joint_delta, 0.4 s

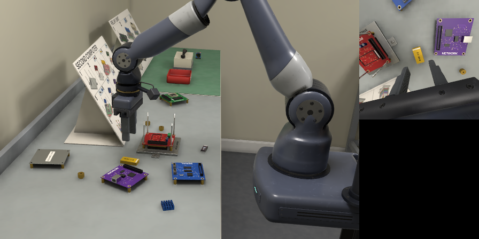R joints 7 41 83 -1 56 3, 534 -56 98, -1 -1 -100, 16 99 -1, 43. Torso joints 537. Base. Camera 315 1042 605, 6 -92 -38, -100 -9 4

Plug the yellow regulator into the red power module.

R503539514505445497500 B500500500
